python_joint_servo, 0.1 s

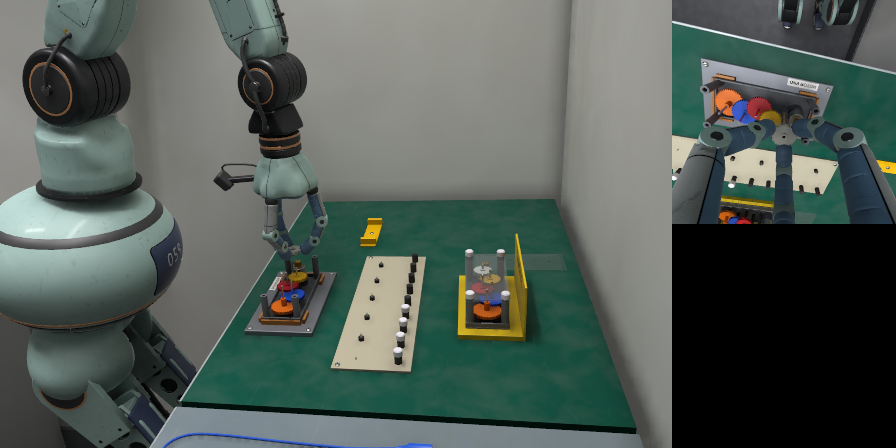R joints 19 20 136 7 17 -88, 300 -110 83, 0 0 -100, 46 89 0, 20, tips 0 -19 146, 16 9 146, -15 9 146. Torso joints 291. Base. Camera 426 -980 475, -6 92 -38, 100 3 -8
arm.servo_j([0.331, 0.357, 2.378, 0.127, 0.296, -1.541])
arm.gripper.move(0.020)
arm.move_thumb(0.000, -0.019, 0.146)
arm.move_index(0.016, 0.009, 0.146)
arm.move_middle(-0.015, 0.009, 0.146)
torso.move(0.291)
base.move(0.000, 0.000, 0.000)

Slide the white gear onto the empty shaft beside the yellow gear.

arm.servo_j([0.332, 0.367, 2.389, 0.137, 0.274, -1.526])
arm.gripper.move(0.005)
arm.move_thumb(0.000, -0.014, 0.144)
arm.move_index(0.010, 0.006, 0.144)
arm.move_middle(-0.009, 0.006, 0.143)
